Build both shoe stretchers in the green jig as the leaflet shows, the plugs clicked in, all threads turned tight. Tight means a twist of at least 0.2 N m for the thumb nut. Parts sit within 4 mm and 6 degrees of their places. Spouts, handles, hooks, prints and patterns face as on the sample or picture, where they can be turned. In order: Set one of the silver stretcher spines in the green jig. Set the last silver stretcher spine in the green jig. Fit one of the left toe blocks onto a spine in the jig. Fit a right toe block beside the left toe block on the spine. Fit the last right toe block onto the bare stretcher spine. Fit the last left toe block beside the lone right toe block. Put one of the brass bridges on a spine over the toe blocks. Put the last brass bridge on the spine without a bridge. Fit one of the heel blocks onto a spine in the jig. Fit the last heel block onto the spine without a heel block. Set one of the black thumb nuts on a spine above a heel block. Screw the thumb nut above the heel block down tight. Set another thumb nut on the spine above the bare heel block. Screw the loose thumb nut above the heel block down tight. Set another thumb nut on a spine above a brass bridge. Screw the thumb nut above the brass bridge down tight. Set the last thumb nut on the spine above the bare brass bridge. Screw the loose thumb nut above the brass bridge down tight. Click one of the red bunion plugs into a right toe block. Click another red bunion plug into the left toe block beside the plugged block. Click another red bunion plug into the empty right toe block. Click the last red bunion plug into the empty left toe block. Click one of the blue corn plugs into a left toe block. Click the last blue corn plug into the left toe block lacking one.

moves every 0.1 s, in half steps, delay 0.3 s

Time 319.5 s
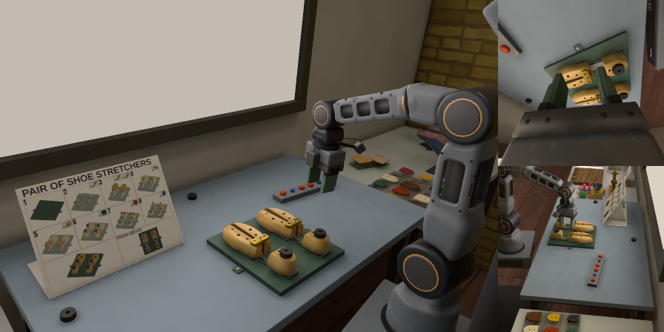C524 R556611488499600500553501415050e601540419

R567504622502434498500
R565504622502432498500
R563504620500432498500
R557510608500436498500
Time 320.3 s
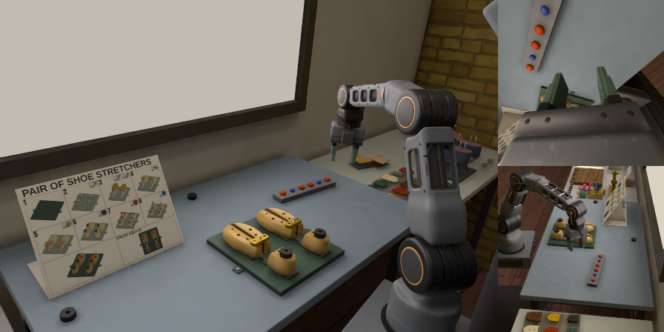C524 R582612537500600499599500488050e597550454

R500508504500498500500
hold
hold
B500500501
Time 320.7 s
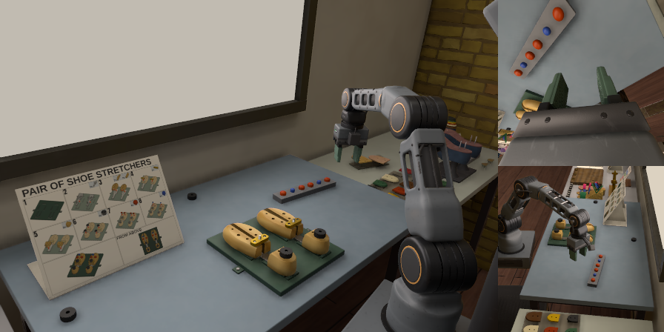C524 R587616545501600499600499507050e597555462

B502500507
B506500518
B511500534
B515501550
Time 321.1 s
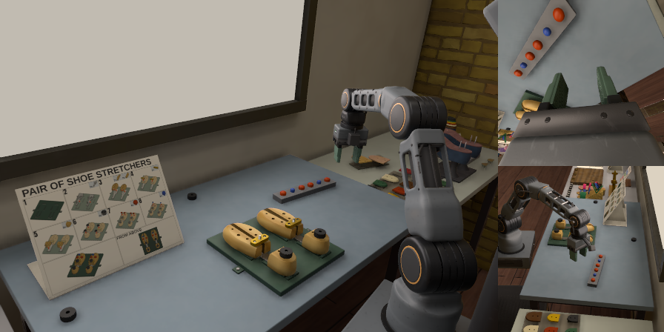C524 R586617546501600499600499507050e597555462

R498500500 B519501564
R496500500 B522502574
B524502580
R498500498500498500500 B526503586
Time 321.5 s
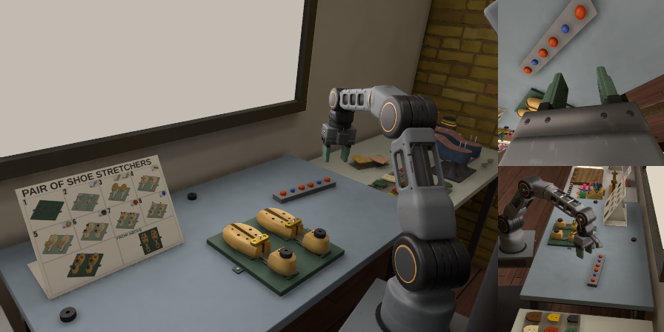C524 R574617546501600499599499514050e590555463

B527503588
B527503588
B525503582
B524503576
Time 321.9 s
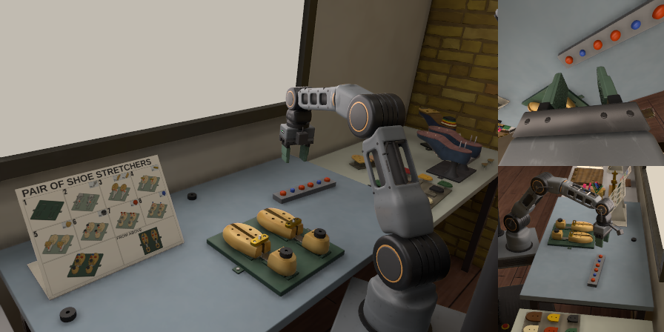C524 R539617540501600500594499534050e572555463

B521502567
B518502555
R502500502 B513502541
B509501527
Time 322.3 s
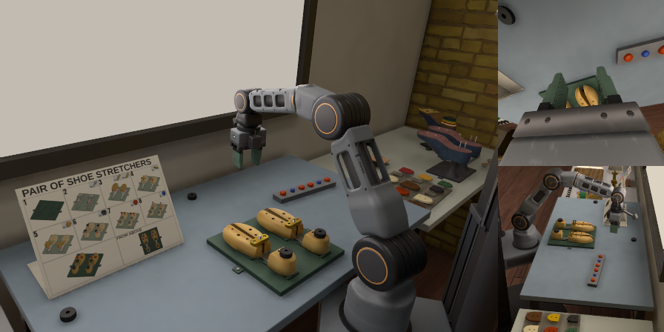C524 R502617525501600500584499555050e552555457

R502500502 B505501512
R504498502500502500500
hold
hold
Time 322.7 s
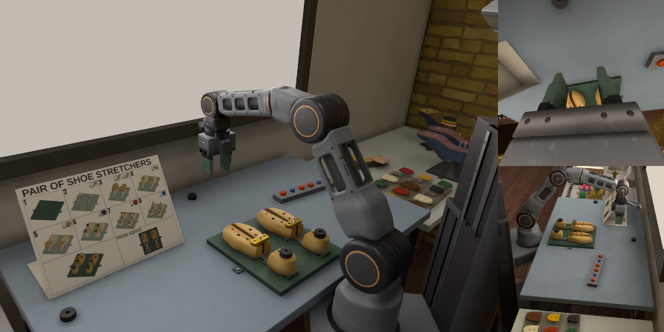C524 R483617513501600500576499565050e541555452

hold
hold
R494488506
R486478514504500502500
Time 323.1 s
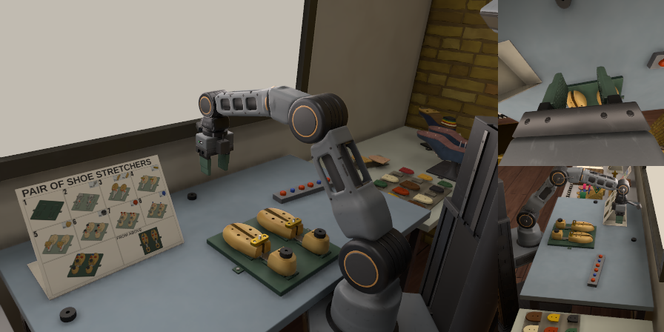C524 R482617513501600500576499565050e540555452

R465478531508498506500
R447486547512498510500
R432502560514498512500
R430518558514498512500
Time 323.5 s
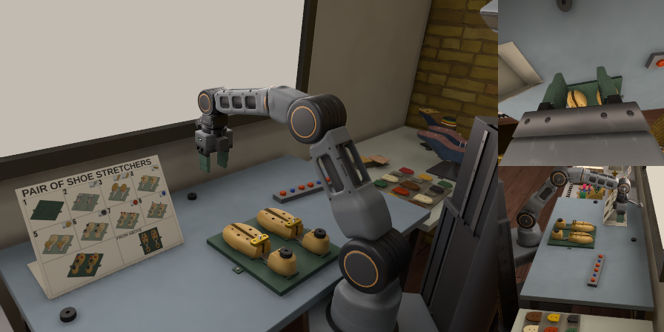C524 R481614515501600501576499565050e540555453

R445544545512498510500
R463566529508500506500
R484578514504500504500
R494582506
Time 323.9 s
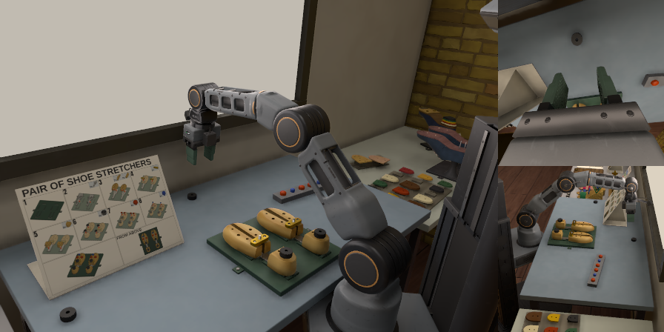C524 R469614525493599509575499566050e532564460

R502578500
R502566500
R500542500
R500524500
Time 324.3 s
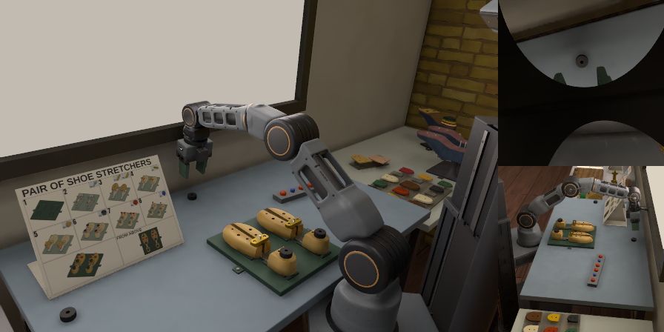C524 R464629529490599513575499566050e529570463

hold
hold
R500500500
hold
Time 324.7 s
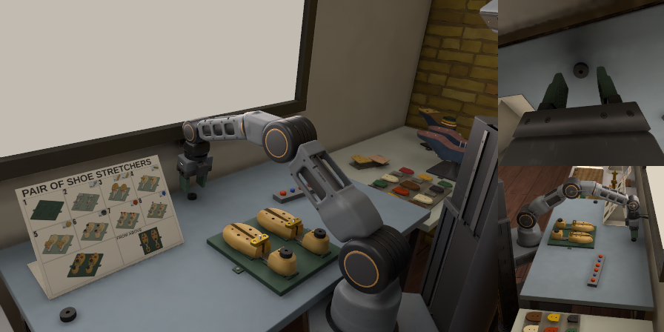C524 R464639529490599513575499566050e528571464

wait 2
R500506500
R500514500502498500490
R500526500
R500534500500500500500
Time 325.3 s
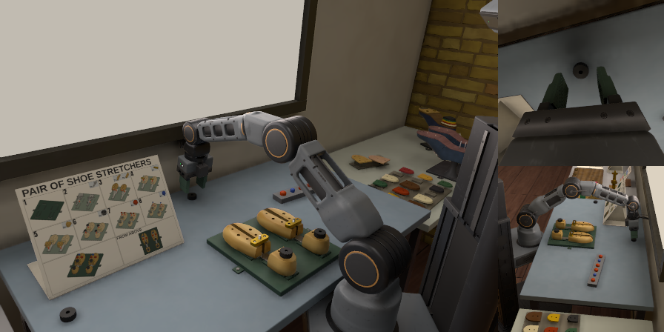C524 R464640529490599513575499566050e528571464

R500532500
R500522500
hold
R498502498
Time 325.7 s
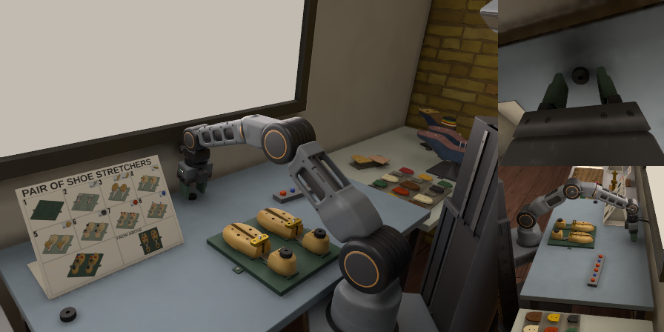C524 R464645529490599513575499566047e528572464

R498500498500500500478
hold
hold
hold
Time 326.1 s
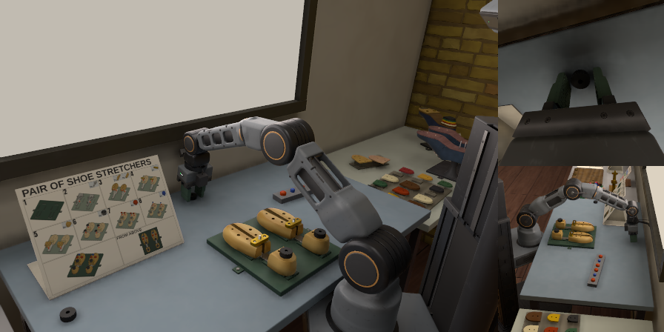C524 R464647529489599513575499566036e527573465

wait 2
R500490500
R502474500500498500500
R508444494500494500500
R518422486500488498500
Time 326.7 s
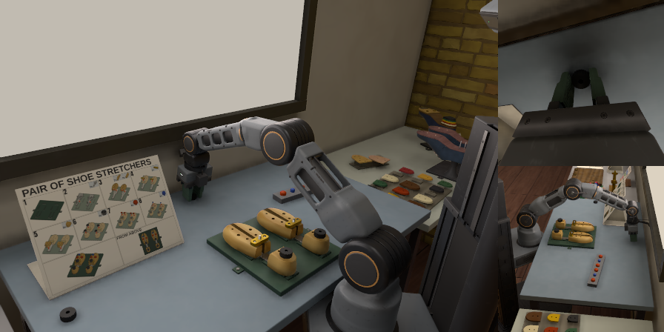C524 R464647529490599513575499566029e527573465

R543406469500474498500
R565410452498458496500
R588432438498444494500
R598462431498436494500
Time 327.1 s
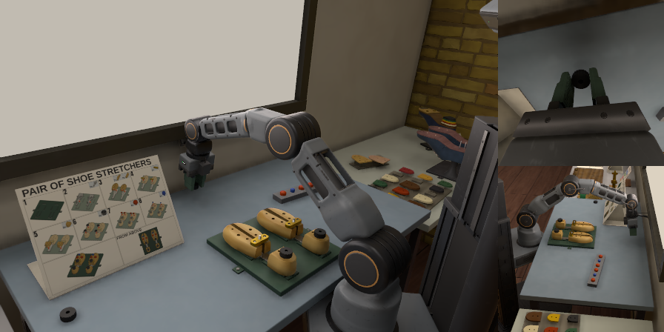C524 R467635527489599513570499571029e530568462

R602486427496432494500
R604494425496432496500
R604500425496434496500
R604502425498436498500
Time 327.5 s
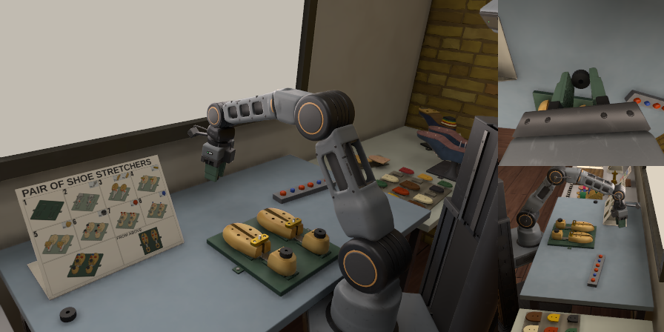C524 R484622514488599507537498593029e543553451

R602502427498436500500
R602502427498436500500
R602500427496438500500
R602500427496440502500
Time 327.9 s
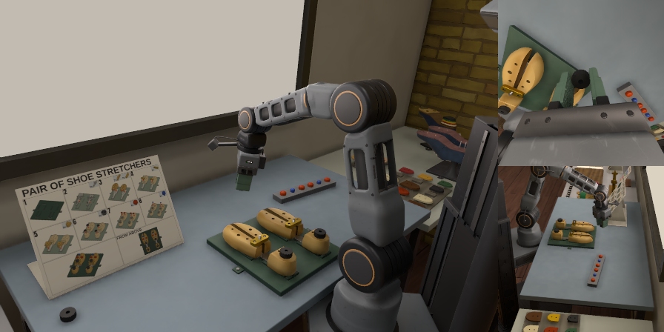C524 R506622499488599500491499600029e558543437

R596502431496446504500
R586504436498454504500
R563514454498466502500
R539526473498480500500
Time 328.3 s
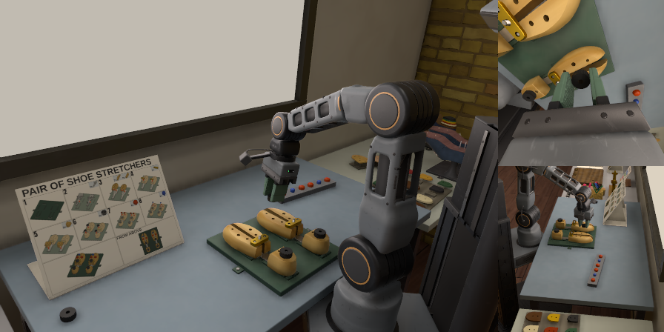C524 R527622484487599492450500586029e571540422

R518528490
R506522496
R500512500500498500500
R498506500
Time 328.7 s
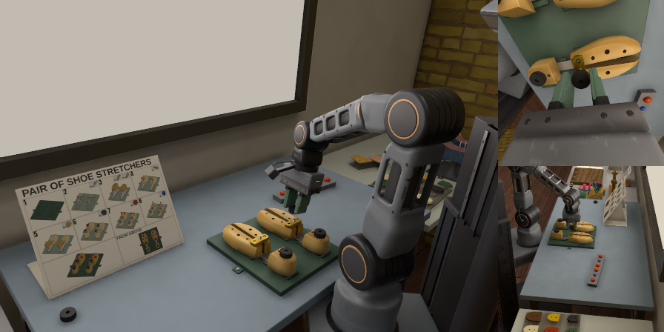C524 R538625476488599489433500574029e576540411

R500502500
hold
hold
R500506500
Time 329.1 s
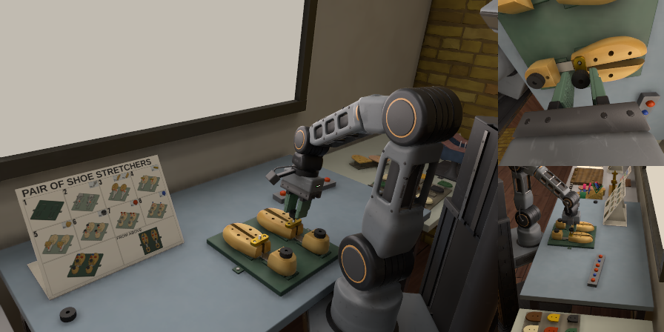C524 R538628475488599488432500573029e576540412

R500512500500498500500
R498512500
R498508500
R500506500
R500506500
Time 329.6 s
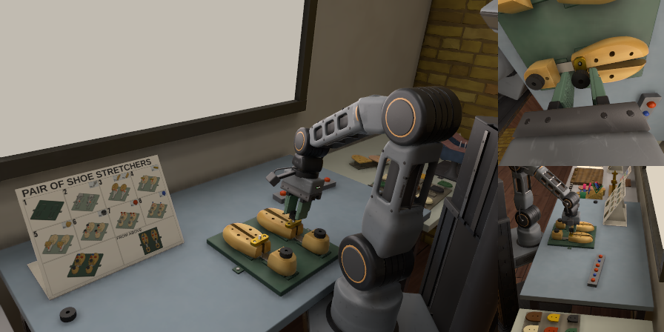C524 R538629475488599488432500573029e575540413

R500504500
R500508500
hold
hold
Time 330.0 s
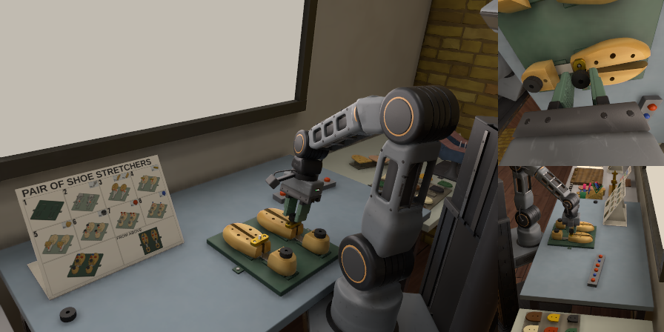C524 R538630475488599488432500573029e575540413

hold
R500508500500500500513
hold
hold
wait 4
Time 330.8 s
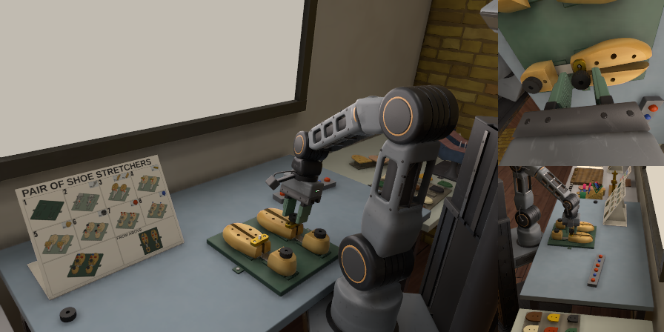C524 R538631475488599488432501573040e575540414

hold
R500496500
R500492500502498500500
R500492500504490500500
R500496500504476500500
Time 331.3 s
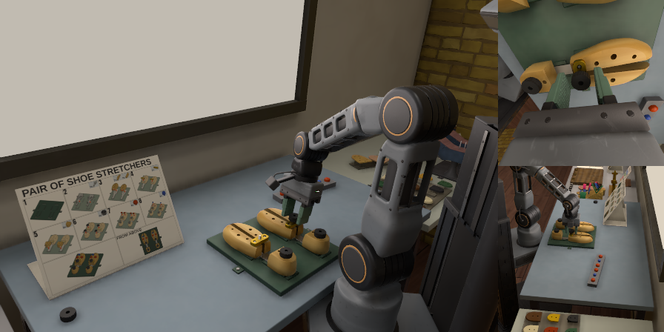C524 R538631475488599488432500573042e575540414

R500500500508456498500
R500502500512440498500
R500500500514428498500
R500500500514420496500
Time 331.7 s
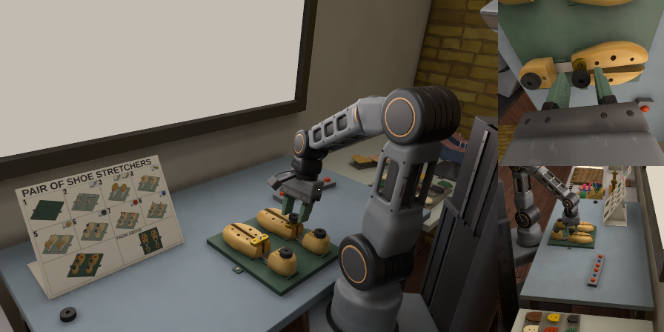C524 R538630475489599489423499564042e575540413

R500500500512416496500
R500500500512418494500
R500500500510428494500
R500500500506440496500
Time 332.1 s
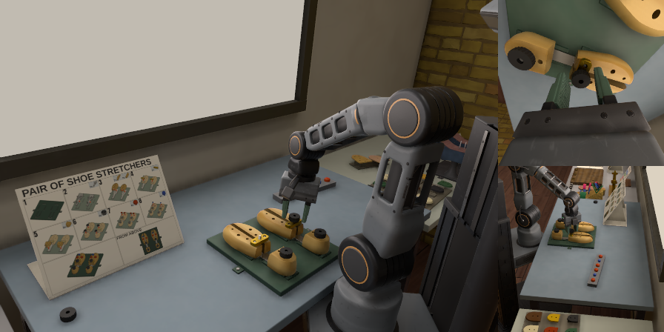C524 R538630475495600495401496516042e576540412

R500500500504462496500
R500502500502480498500
R500504500500492500500
R500506500500498500476
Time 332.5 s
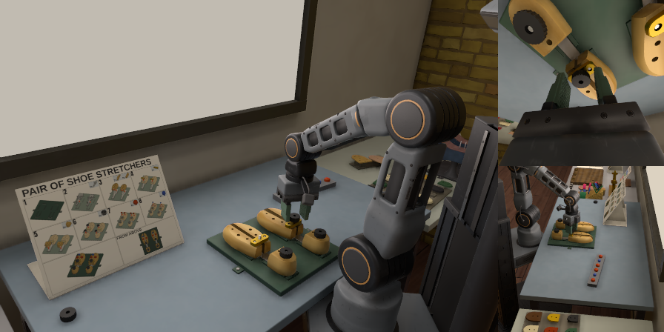C524 R538630475500600499405500468042e577540411

R500506500
hold
hold
hold
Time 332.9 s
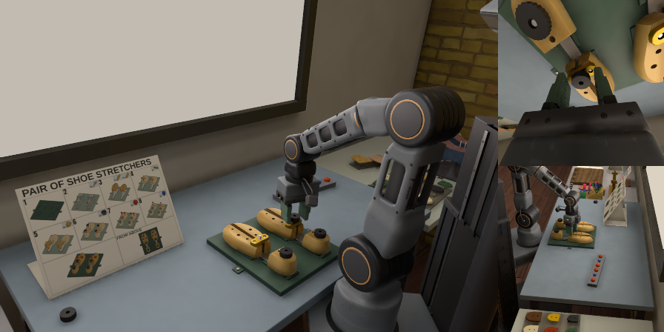C524 R538631475501600500407501463042e577540412

hold
hold
hold
hold
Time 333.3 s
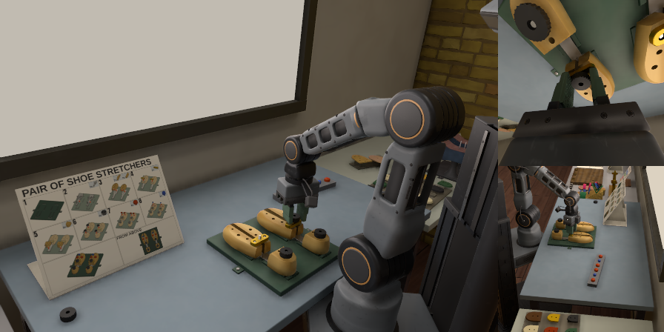C524 R538631475501600500407501463029e577540412

hold
R500500500500546500500
R500502500500594500500
R500502500500618500500
R500502500500620500500
R500502500500620500500
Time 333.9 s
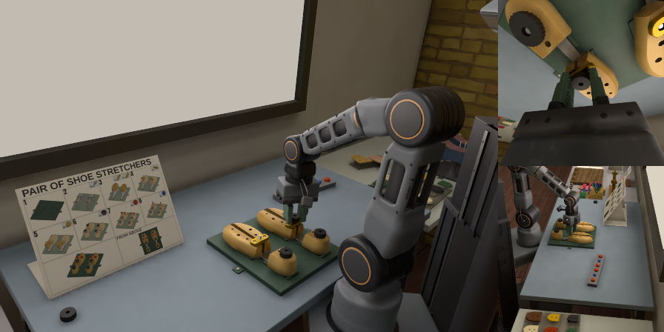C524 R538631475501600500401501483028e577540412

R500502502500618500500
R500502502500618500500
R500502500500618500500
R500502500502618500500
